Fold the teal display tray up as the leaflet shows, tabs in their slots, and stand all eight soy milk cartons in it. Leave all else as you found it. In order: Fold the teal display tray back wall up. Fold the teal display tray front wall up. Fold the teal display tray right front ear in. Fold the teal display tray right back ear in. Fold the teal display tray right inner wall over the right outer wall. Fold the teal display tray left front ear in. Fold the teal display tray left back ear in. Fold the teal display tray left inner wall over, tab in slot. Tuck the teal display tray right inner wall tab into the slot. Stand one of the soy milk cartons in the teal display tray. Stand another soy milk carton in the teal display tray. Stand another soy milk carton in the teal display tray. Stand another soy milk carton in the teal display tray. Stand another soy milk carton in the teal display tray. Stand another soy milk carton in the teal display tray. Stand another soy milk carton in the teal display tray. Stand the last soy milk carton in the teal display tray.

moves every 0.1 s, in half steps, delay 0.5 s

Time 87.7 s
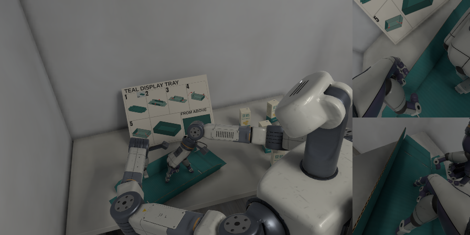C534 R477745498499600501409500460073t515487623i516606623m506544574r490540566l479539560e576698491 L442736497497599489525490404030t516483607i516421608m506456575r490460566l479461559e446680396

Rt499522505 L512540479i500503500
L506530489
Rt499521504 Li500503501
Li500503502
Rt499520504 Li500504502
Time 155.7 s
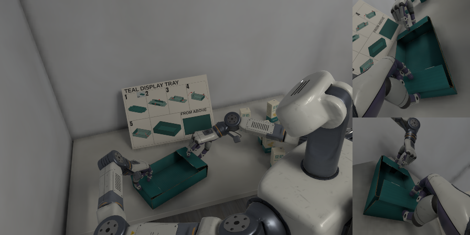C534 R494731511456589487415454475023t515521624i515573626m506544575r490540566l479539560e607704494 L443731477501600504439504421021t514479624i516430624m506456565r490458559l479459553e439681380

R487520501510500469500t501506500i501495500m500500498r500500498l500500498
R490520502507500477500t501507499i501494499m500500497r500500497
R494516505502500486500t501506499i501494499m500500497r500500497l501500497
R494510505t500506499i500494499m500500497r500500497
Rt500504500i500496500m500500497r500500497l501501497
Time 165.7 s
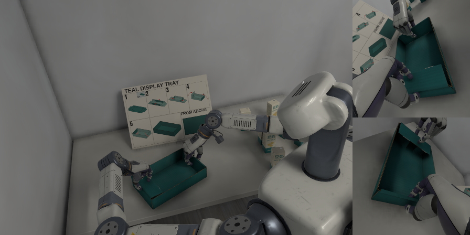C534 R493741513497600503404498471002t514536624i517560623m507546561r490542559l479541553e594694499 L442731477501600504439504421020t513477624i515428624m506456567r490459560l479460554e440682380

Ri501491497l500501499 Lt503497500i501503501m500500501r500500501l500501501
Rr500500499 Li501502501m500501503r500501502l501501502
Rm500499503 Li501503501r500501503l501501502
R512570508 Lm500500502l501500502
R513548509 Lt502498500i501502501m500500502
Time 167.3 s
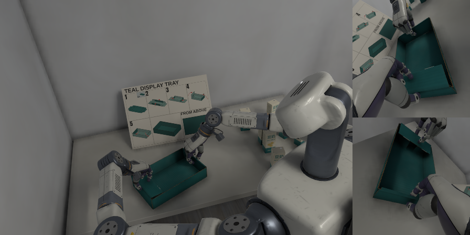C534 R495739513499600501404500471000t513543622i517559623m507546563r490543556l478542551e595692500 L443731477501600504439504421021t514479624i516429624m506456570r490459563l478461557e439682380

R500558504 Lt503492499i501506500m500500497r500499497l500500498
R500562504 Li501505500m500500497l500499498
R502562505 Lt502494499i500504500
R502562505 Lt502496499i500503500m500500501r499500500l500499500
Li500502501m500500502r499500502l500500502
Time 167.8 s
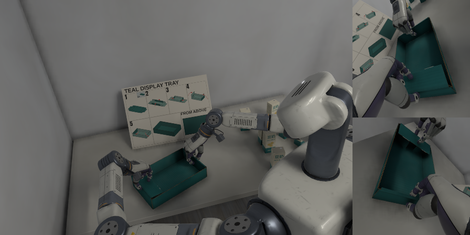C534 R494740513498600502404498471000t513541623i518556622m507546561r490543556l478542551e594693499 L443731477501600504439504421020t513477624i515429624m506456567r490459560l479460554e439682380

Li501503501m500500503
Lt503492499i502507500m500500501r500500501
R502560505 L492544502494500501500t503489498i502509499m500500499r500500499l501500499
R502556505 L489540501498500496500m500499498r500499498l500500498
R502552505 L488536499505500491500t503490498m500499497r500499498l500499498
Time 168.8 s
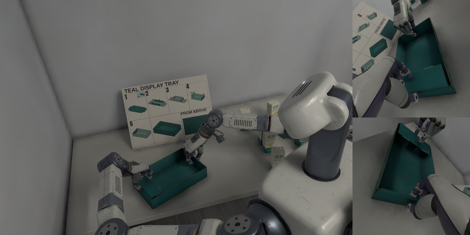C534 R494740513497600502404498471000t512540623i517555622m507546560r490543556l478542551e594693499 L442731477504600508440508421020t513476624i515427624m506455564r490457557l478459552e439683378

R502534505 L490502498526500479500t502498500l501500500
L495502502515500489500t501500501i499498501m500500501r500500501l501501501
Lt501501500i499497500m500501503r500501502l501501502
L499506507501500497500t501502500i499496500m500501504r500501503l501501503
Lm500501504r500501503l501501503
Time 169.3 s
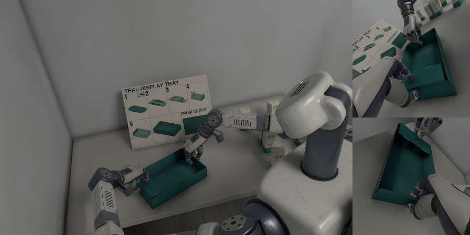C534 R494740513498600502404498471000t512540623i517555622m507546560r490543556l478542551e595693499 L440731475522593529443536426010t514470623i516436624m506455563r490457556l478458551e441691370

Lt501501501i500498501m500500504r500501503l500501503
L498506505500500500500m500500503r500501503l500501503
Lm500500503r500501503
L499508507494500505500
L502512510480500514500m500500502l501500501
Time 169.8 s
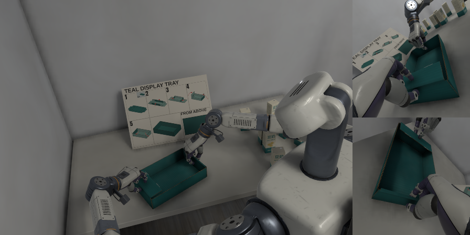C534 R494740513498600501404499471000t512540623i517555622m507546560r490543556l478542551e595693499 L440731475527590535445544429014t515473623i515432624m506456567r490458559l479460554e442694369

L505516515470500520500r500500501e489462525
L507520516467500524500l500500501e489458534
L505522515467500524500m500500501r500500501
L504522514469500523500
L504520514472500521500
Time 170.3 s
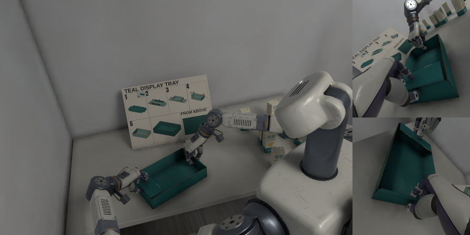C534 R494740513498600501404499471000t512540623i517555622m507546560r490543556l478542551e595693499 L441731475523592531444539427015t515474624i515430625m506456571r490460563l479461557e441692370

L503520512479500516500
L500516509486500508500i500499500
L499514507493500503500
hold
hold
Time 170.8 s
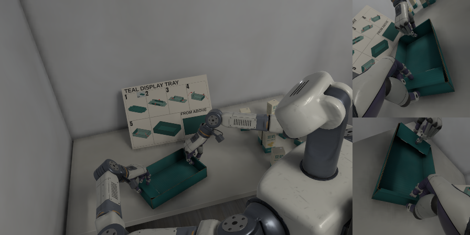C534 R494740513498600501404499471000t512540623i517555622m507546560r490543556l478542551e595693499 L442735476504600506439507421017t514476625i516431625m506457572r490460564l478461558e440684378

L498508505
Lt501498500
L492510502t500499500
L485512496t500501500i500499500
L479514492t500503500i500497500
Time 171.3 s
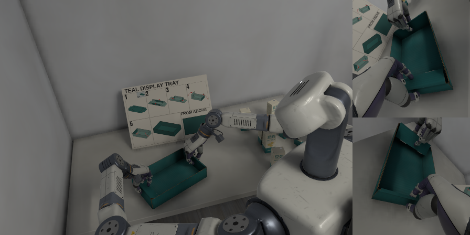C534 R494740513498600501404499471000t512540623i517555622m507546560r490543556l478542551e595693499 L442736476500600500439500421018t514476625i516430625m506457573r490460564l478461558e440682381

L476512491t500505500i500495500
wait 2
Li500502500
Li500503500
hold
Lt501493500i499500500m500500502r500500502l501500502
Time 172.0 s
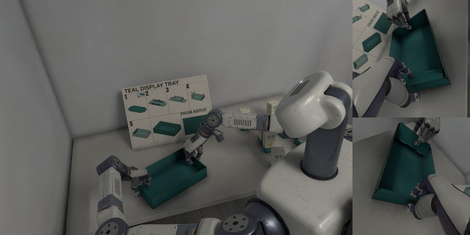C534 R494740513498600501404498471000t512540623i517555622m507546560r490543556l478542551e595693499 L439737474500600500439500421025t514480625i516423626m506456573r490460564l478461558e440683379

hold
Lt500493500
Lt500494500
Lt500494500
Lt500495500
Lt500494500
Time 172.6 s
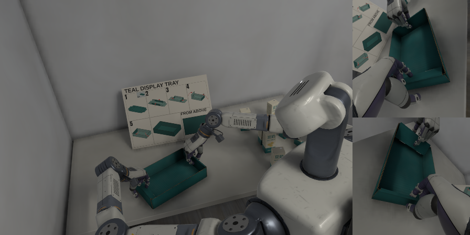C534 R494740513498600501404498471000t512540623i517555622m507546560r490543556l478542551e595693499 L439737474500600500439500421024t515478625i515422626m506457574r490460565l479461559e440683379

Lt500494500
Lt500495500
Lt500494500
Lt500494500
Lt500494499
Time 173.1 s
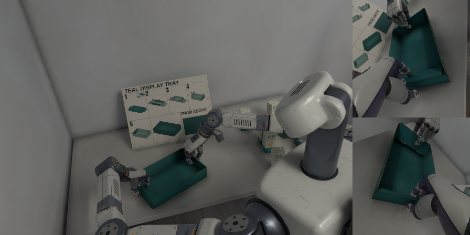C534 R494740513498600501404498471000t512540623i517555622m507546560r490543556l478542551e595693499 L438737474500600500439500421015t515469625i515421626m506457574r490460566l479461560e440683379

Lt501493497i501509499m500500499r500500499l500500499
Lt501492496i501511498m500500497r500500497l500500498
Lt501491496i501512498l500500497
Lt501489497i501509499m500500497r500500497
Lt501489496m500500497r500500497l500500498
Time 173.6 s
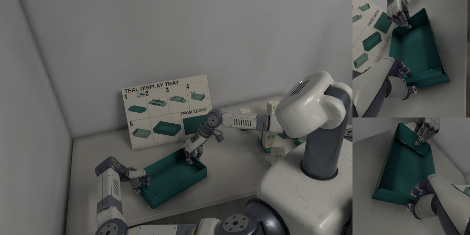C534 R494740513498600501404498471000t512540623i517555622m507546560r490543556l478542551e595693499 L438737474500600500439500421007t515461625i515421626m506457574r490460566l479461560e440683379

L498506505t501488496i501509499m500500497r500500497l500500498
Lt501485495i500511498m500500497l501499498
Li501512497m500500497r500499498l501499498
Lt502483494i501513497r500499498l500499498
Lt503482493i502514497m500499498
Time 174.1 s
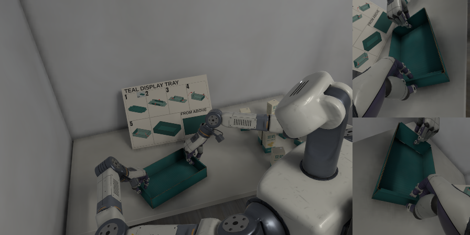C534 R494740513498600501404498471000t512540623i517555622m507546560r490543556l478542551e595693499 L438737474500600500439500421000t515458624i516428625m506456571r490460563l479461557e440683379

Lt503481492i502514496r500499498l500499499
Lt503481491i502515496m500499499l500499499
Lt503480491i502516496m500500499l500499499
Lt504479490m500500498r499499499l500500499
Lt504479490i502517495r499499498l500500499
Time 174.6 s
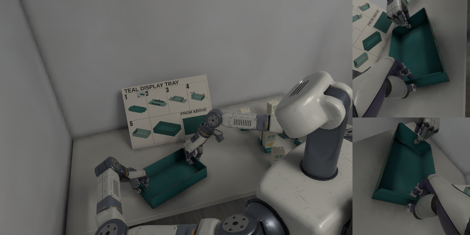C534 R494740513498600501404498471000t512540623i517555622m507546560r490543556l478542551e595693499 L438737474500600500439500421000t515456624i515430625m506456566r490459559l479460554e440683379

hold
hold
hold
L499512507
L499518507
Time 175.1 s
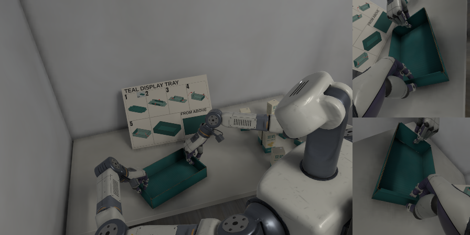C534 R494740513498600501404498471000t512540623i517555622m507546560r490543556l478542551e595693499 L438737473500600500439500421000t515455624i516432625m506455564r490458557l478459552e440683379

L499522507
L501526506
L502530508t503481492m500500499l500500499
L502534508
L502538508
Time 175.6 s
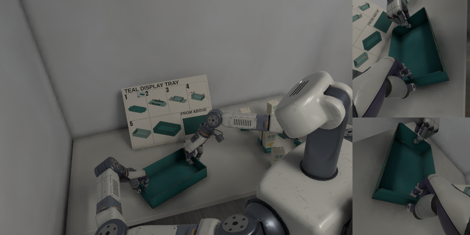C534 R494740513498600501404498471000t512540623i517555622m507546560r490543556l478542551e595693499 L438738473500600500439500421000t515454623i516432625m506455563r490457556l478458552e440683379

L502544505t503479491
L502550504t503479490
L502554504
L502560504
L499566503
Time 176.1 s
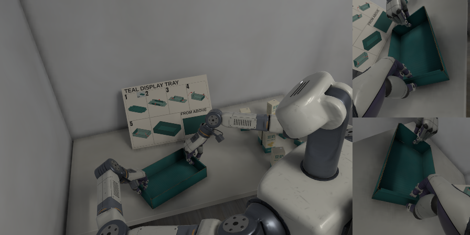C534 R494740513498600501404498471000t512540623i517555622m507546560r490543556l478542551e594693499 L438739474499600502439501421000t515456624i516437623m506455561r489457556l478458551e440684379

hold
L498562501t505476490
hold
hold
R502520504t503510496i501495498m500500501 L497532499t503487496i500503499m500500502e501500502
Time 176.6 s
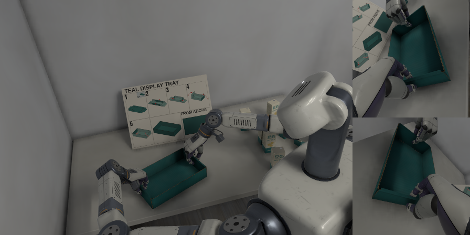C534 R494740513498600501404498471000t512541623i517556623m507546561r490543556l478542551e594693499 L438740475498600503439502421000t513458624i517442622m506455559r489457556l478458551e441685379

R502504504t500501500i500499500 L497504499t500499500i500499500m500500501e496488500
R502482505t500498500i500502500 L497478499t500502500i500498500e492480497
R505456506t500496500i500504500 L495448498t500504500i500496500
R509424505t501484500i499512501m500499503r500499502l500499501 L493414494t501517500i499488502m500502503r500501502l500501501
R511410504500500500500t502478501i499523502m500499506r500500504l501498505 L492396488t502524500i499475503m500501505r500500504l501502505
R509410505i499525501r500499504l500499503 L487398477500498500500t503520500i499474502m500501508r500501504l501501504
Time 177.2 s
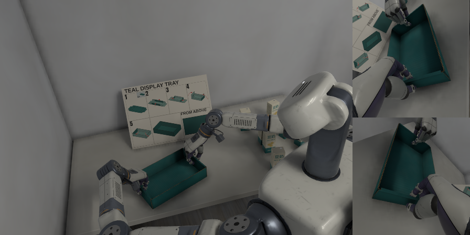C534 R494740513499600501404499471000t512541623i517557623m507546561r490543556l478542551e595693499 L438740475498600502439501421000t512459624i517443622m506454559r489457556l478458551e440684379

R507418506t502490500i499510500m499500506r500497504l501499505e504458514 L480412461500496500500i499489501r500502506l501502504
R506430504i499497500m499499505r500498504l500499504e503462512 L471434436499490498500i499503500m500500506r500502505l501501504
R505442502t501498500m499499505r500498503 L466452416499486498500i500509500m500500506r500501505l501500504
R502468499m500499504r500500502 L465468404500484500500r500500502
R500486500r500500502l501500501 L464476402500482500500m500500503r500500502e491476399
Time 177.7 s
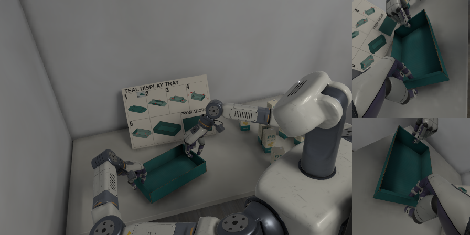C534 R496726514499600500404500472023t513523624i516576625m507545566r490542559l478540554e596686502 L437724473500600500439500421024t513478625i516422625m506456564r490458559l478460554e437676376

Rl501500501 L466480410499484498500i500501500l500500501e497476407
Rr500500502 L470482419499486498500e503484420
L476484432500488500500e505488434
L480488447500490500500
L487494471
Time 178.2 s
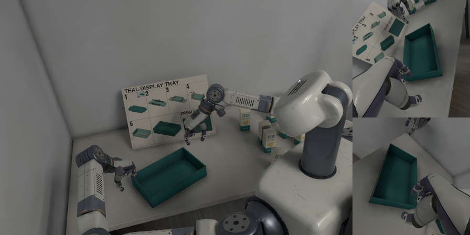C534 R497712515500600500404500472030t515516624i515578625m506544574r490540564l478539558e597680504 L430709456499600501447500415031t515485625i515422625m506456573r490460565l479461559e433670356

L495498489
hold
hold
hold
hold
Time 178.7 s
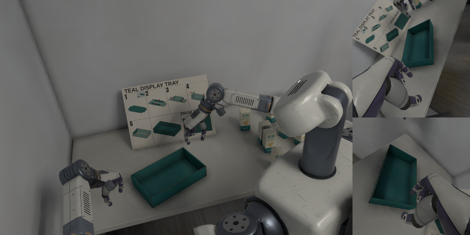C534 R497712515500600500404500472030t515516624i515578625m506544574r490540566l479539559e597680504 L423705439500600501457500410031t515485625i515422625m506456574r490460566l478461560e434667341

hold
R502498499 L502500499
R505496496 L503498497
L503498497
hold
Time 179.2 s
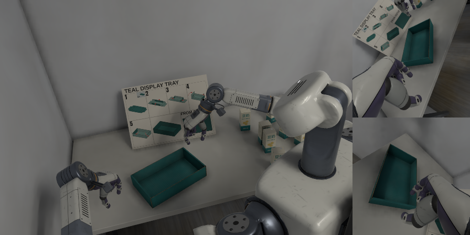C534 R497712515500600500404500472030t515516624i515578625m506544574r490540566l479539559e596680504 L423705438500600500457500410031t515485625i515422625m506456574r490460566l478461560e434667341

hold
L500500500
hold
Ri500501500
Rt500494501i502507501m500500509
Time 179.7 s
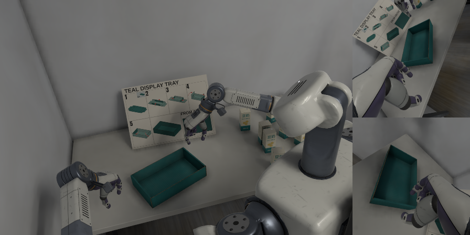C534 R498711514500600500404500471030t515516624i515578625m506544574r490540566l479539559e597680504 L423705437500600500457500410031t515485625i515422625m506456574r490460566l478461560e434667340

Rt500484501i504517501m499511532
Rt500477500i507523500m499540547
Rt501479498i506520498m500553539
Rt501487498i505511498m501545517
Rm501528502
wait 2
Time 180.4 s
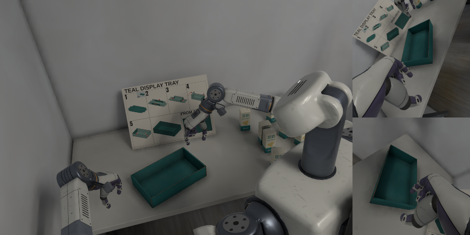C534 R498711515500600500404500472049t514505625i518590627m505547597r490540566l479539559e597680504 L423705437500600500457500410031t515485625i515422625m506456574r490460566l478461560e434667340

R524496524500522500500t500510501i500490501m500488500
R551494549500544500500t499516501i500488501
R572492571500560500500t499515501i500487500m500487500
R576492571500564500500t500512500i500489500m500489500
R575492573500566500500t500506500i500495500m500495500e577486500
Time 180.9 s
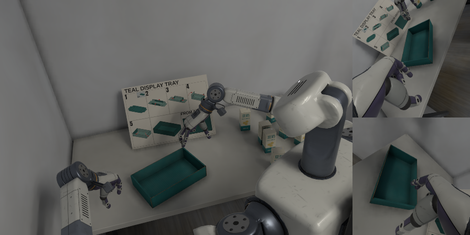C534 R498711515500600500404500472096t516488623i524606624m506605625r490540566l479539559e597680504 L423705437500600500457500410031t515485625i515422625m506456574r490460566l478461560e434667340

R573492572500566500500t500504500i500495500m500495500e570480499
R573492574500566500500t500506500m500498500r500501500
R575492573500566500500t500501500
R578494574500566500500t500508500i500496500m500496500r500500499
R578496574499566498500t500498500i500499500m501500500r499500500
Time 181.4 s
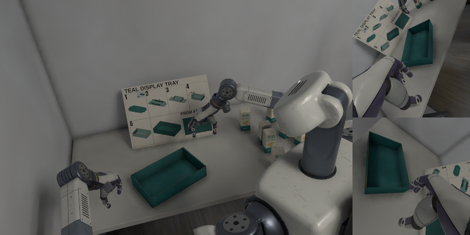C534 R511710528500600500401500512066t515507624i524588625m506587625r490540566l479539559e614678505 L424705438500600500457500410031t515485625i515422625m506456574r490460566l478461560e434667340

R575500573499566498500m500501500
R575504573502566499500
R575508573502566499500
R576510575500566500500
R573512572499566498500
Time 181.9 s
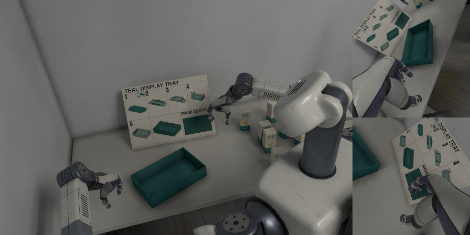C534 R530708546499600500422500563055t515513624i524583625m506583625r490540566l479539559e627675504 L423705437500600500457500410031t515485625i515422625m506456574r490460566l478461560e434667340

R569516570499562498500e495494502
R560516559502544499500
R548514548502526499500
R528508527
R512504512
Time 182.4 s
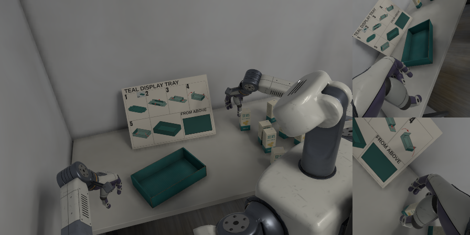C534 R549709564499600500468500595060t515510624i524584625m506585625r490540566l479539559e630675503 L423705437500600500457500410031t515485625i515422625m506456574r490460566l478461560e434667340

hold
hold
hold
R497530499500502500500t500505500i500495500m500495500
R497558499
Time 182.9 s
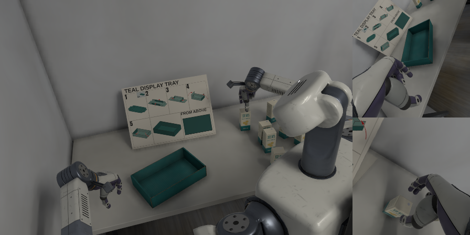C534 R560712575500600500495500600060t515510624i524584625m506585625r490540566l479539559e630674503 L423705437500600500457500410031t515485625i515422625m506456574r490460566l478461560e434667340

R499568498t500505500i500495500m500495500
R501548502t500504500i500495500m500495500
R501524502t500504500i500495500m500495500
R500506500t500504500i500495500m500495500
Rt500504500i500495500m500495500
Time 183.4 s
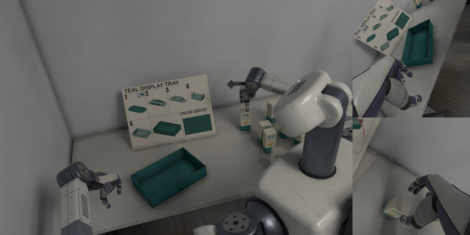C534 R560715575500600500495500600055t515512624i524581625m506582625r490540566l479539559e630676503 L423705437500600500457500410031t515485625i515422625m506456574r490460566l478461560e434667340

Rt500504500i500495500m500495500
Rt500504500i500495500m500495500
Rt500499500i500495500m500495500
Ri500500499m500495500
R500496500t500508499i500497499m500498499
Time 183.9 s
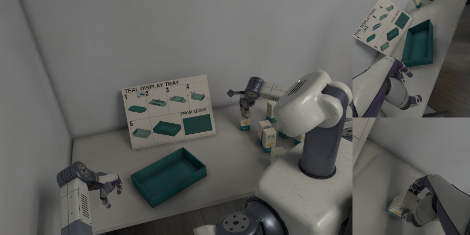C534 R560723575500600500495500600041t515518624i524574625m506574625r490540566l479539559e630679502 L423705437500600500457500410031t515485625i515422625m506456574r490460566l478461560e434667340

R500480500t501518497i499495499m500496498r500500497l500500497
R500456500t502524494i499491498m500493497
R499420498t502521495i499489498m500491497l501500497
R497400497500498500500t501520495i499487497m500489496r500500497l501501498e497464508
R497424497l501501498e495466509
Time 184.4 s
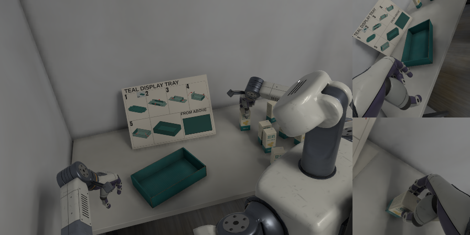C534 R560723575500600500495500600036t515517625i524569625m506568626r490540566l479539559e630679502 L423705437500600500457500410031t515485625i515422625m506456574r490460566l478461560e434667340

R497464499r500500497l500500498e499484503
Ri498488497r500501497l500500498e498498501
hold
Rt502520495r500501497l500501498
R476488482500496500500
